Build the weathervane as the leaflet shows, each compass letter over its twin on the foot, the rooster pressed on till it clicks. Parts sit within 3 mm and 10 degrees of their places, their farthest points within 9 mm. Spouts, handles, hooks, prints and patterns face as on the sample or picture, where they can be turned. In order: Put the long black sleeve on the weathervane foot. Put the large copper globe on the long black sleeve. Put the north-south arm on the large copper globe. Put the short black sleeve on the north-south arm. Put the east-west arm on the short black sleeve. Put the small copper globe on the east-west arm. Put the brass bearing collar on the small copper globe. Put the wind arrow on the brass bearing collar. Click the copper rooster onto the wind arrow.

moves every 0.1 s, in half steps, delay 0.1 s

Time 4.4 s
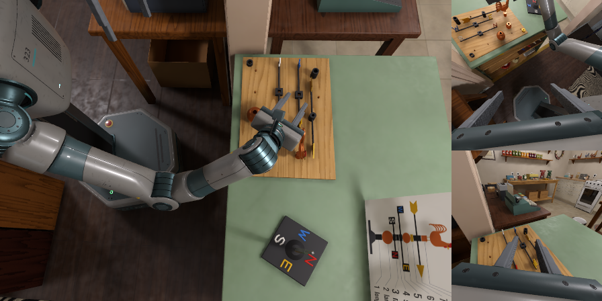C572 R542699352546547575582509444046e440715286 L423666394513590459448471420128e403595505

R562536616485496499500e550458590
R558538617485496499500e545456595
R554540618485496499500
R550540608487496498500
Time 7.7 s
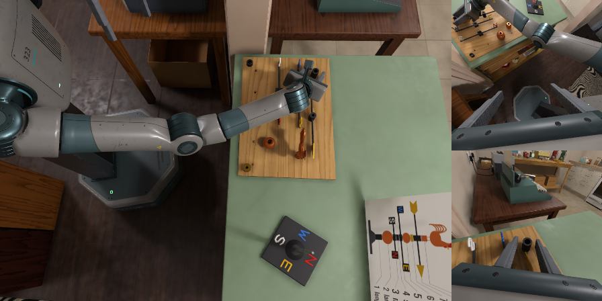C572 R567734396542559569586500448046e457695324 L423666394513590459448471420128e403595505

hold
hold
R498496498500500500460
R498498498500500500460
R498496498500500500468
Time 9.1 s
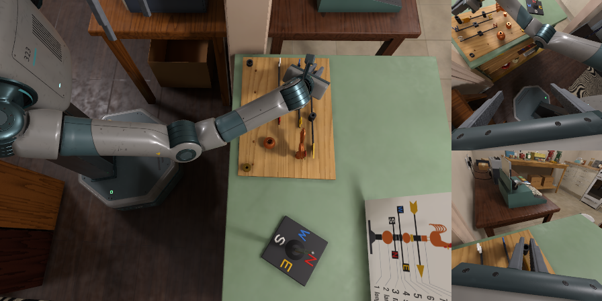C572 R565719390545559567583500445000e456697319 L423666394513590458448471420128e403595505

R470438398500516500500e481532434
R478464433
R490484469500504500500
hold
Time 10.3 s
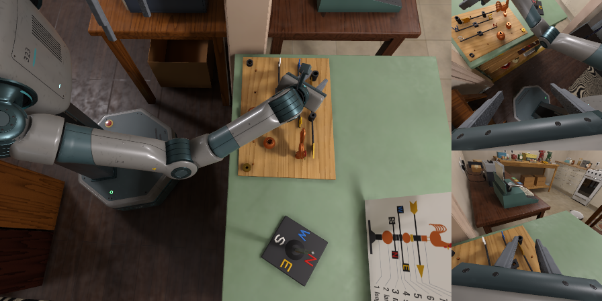C572 R561712378549559564580500440046e453703308 L423666394513590459448471420128e403595505

R507540558500484500500
R507530546502488500500
R504518530500492500500
R499510515500496500500
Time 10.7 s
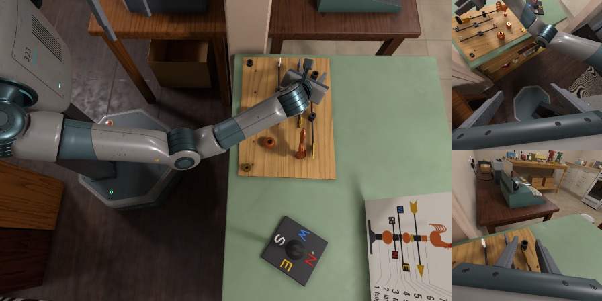C572 R563718387543559569585500447046e455700314 L423666394513590459448471420128e403595505

R499502506
hold
hold
hold
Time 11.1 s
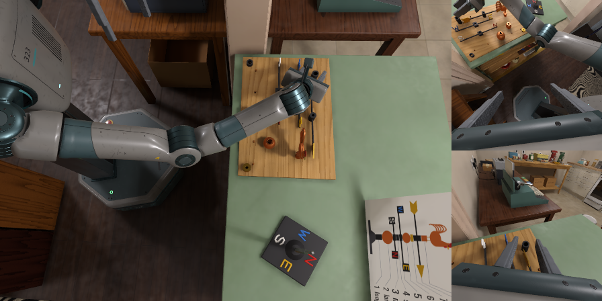C572 R563720389542559569585500448046e456698316 L423666394513590459448471420128e403595505

R500508502
R504520507
R507542517
R511558524
R511558524
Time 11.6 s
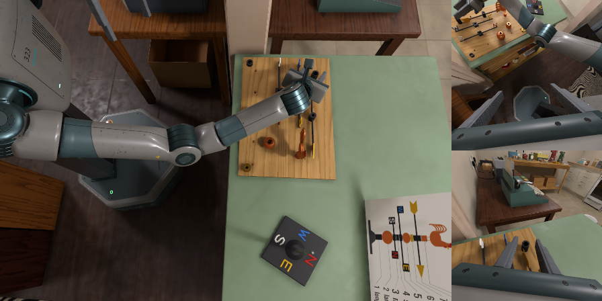C572 R564723390542559569585500448046e456698317 L423666394513590459448471420128e403595505

R510548518
R506532511
R504520507
hold
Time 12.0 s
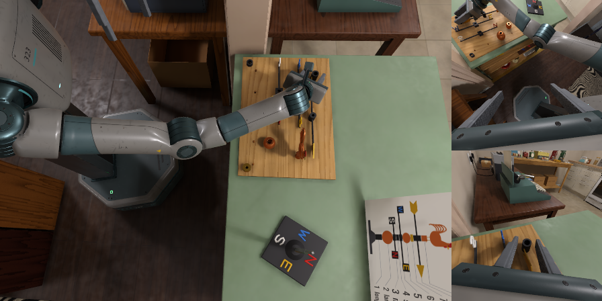C572 R566732394542559569585500448046e456696322 L423666394513590459448471420128e403595505

hold
hold
R496498499502500500460
R496498499502500500460
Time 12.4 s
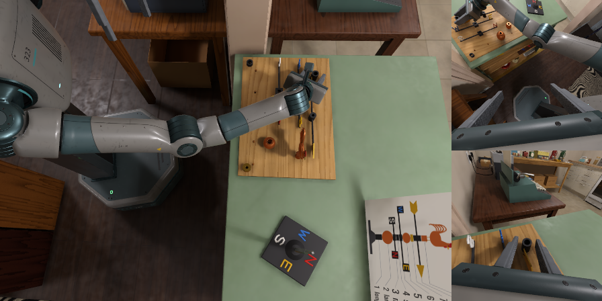C572 R567734394542559569585500448046e457695323 L423666394513590459448471420128e403595505

R496498499500500500460
R498496498
R498494498
R498484498
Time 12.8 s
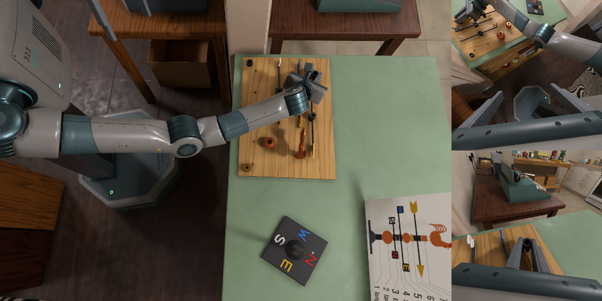C572 R567734394542559569585500448022e456696323 L423666394513590459448471420128e403595505

R498470498
R497446496e502490502
R495424493
R493398487502502500500
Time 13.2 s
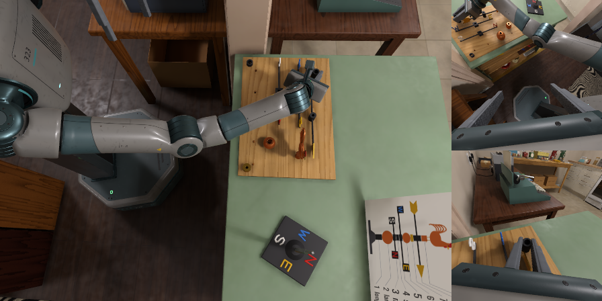C572 R567730394542559569585500448021e457695322 L423666394513590459448471420128e403595505

R491382477502504500500
R486374462502506500500
R482376449500508500500e509488464
R477386427500512500500e503498455
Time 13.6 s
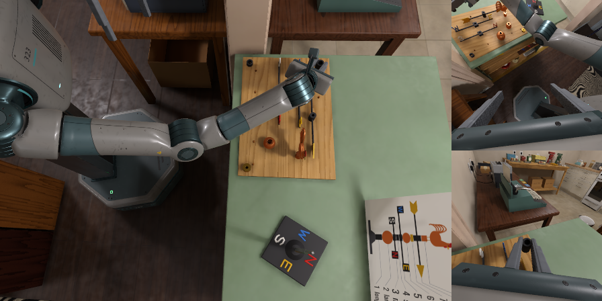C572 R566712391544559568584500446021e458694318 L423666394513590458448471420128e403595505

R472400412500514500500e498506447
R467422394500518500500e491516434
R465440385500520500500e484524430
R461454377502520500500e479528425
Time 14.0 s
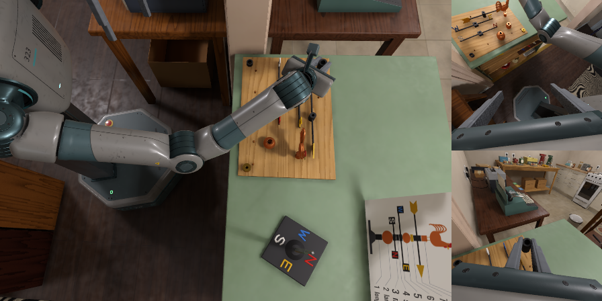C572 R562694377550559564579500439021e458695309 L423666394513590458448471420128e403595505

R461462373502520500500e477528423
R460468369500522500500e475524423
R460470369500522502500e473520426
R462468369500524502500e473516428
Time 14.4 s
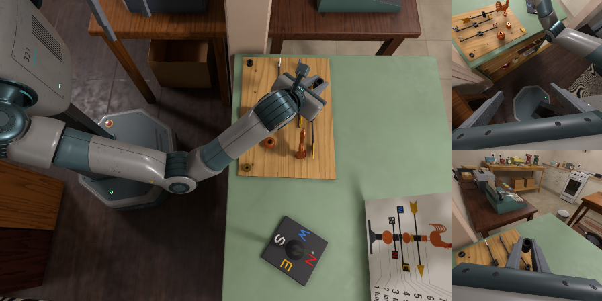C572 R555687356557558558571500429021e453700295 L423666394513590459448471420128e403595505

R460470369500522502500e473512428
R460470369500522500500e473508428
R460470369500522500500e471506428
R460468369500522500500e472502430
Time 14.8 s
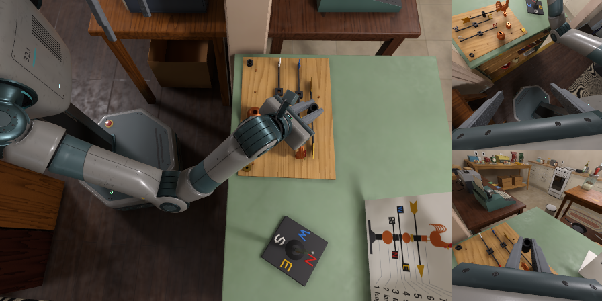C572 R549681334565558549561500420021e449703283 L423666394513590459448471420128e403595505

R460468369500522500500e472498430
R460468369500522500500e472494432
R460468371500524500500e470492433
R458466372500524500500e471490434
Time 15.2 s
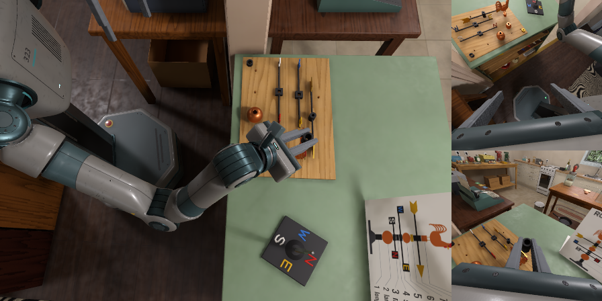C572 R542676311571558540549500413021e443703270 L423666394513590459448471420128e403595505

R458468370498524500500e471488436
R458468370498522500500e469486439
R458468372498522500500e470484441
R462470381500522502500
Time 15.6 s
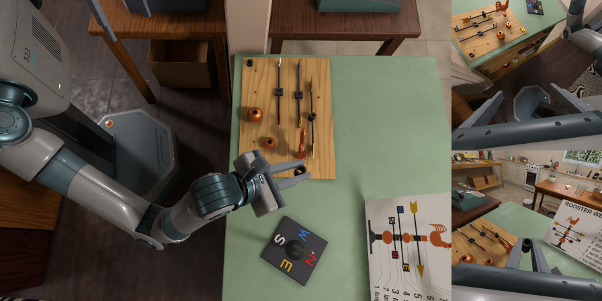C572 R535671288576558530537500407021e438702259 L423666394513590459448471420128e403596505

R465472395500520502500e467478437
R475478423500514500500e468476441
R482484449500510500500e470480451
R489490474e482488471
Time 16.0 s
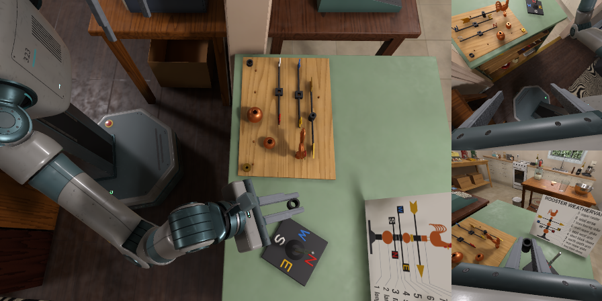C572 R529667269578559521526500403021e432698248 L423666393513590459448471420128e403596505

hold
hold
hold
hold
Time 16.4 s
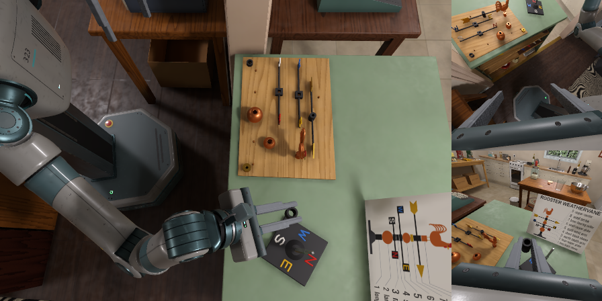C572 R528666266579559520524501403021e429697244 L423666394513590459448471420128e403596505

hold
hold
hold
R497498505
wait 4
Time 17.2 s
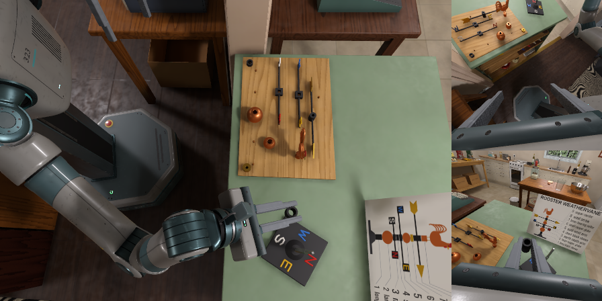C572 R528666266579559520524501403021e429697244 L423666394513590459448471420128e403596505

R504498491
R512498477
R525500452
R537502429498500498500
R546506415e504478487
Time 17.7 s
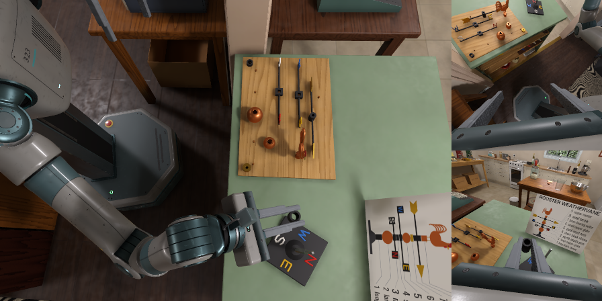C572 R530666263578559520524501403021e429696243 L423666394513590459448471420128e403596505

R548508413e506478491
R537514431
R523520453
R510524478
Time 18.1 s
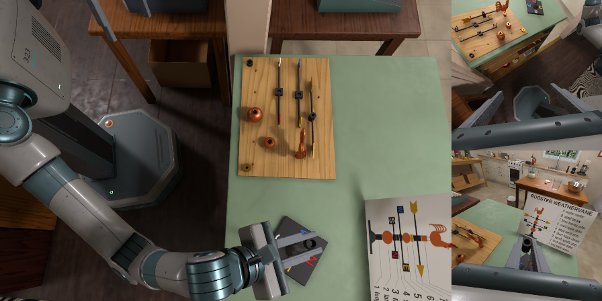C572 R539669248578559520524500403021e429692240 L423666393513590459448471420128e403596505

R502528491
R500532500
R498542502
R498558502
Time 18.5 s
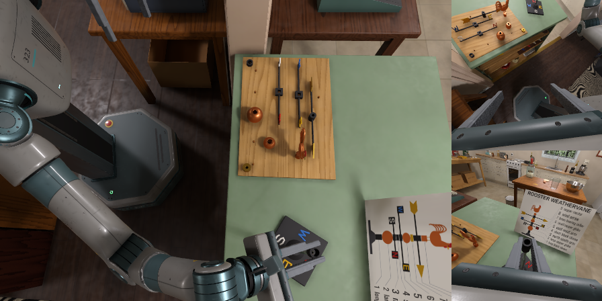C572 R540673245579559519524500403021e428694240 L423666393513590459448471420128e403596505

R496574503e476546515
R496574501
R496564501
R498560500
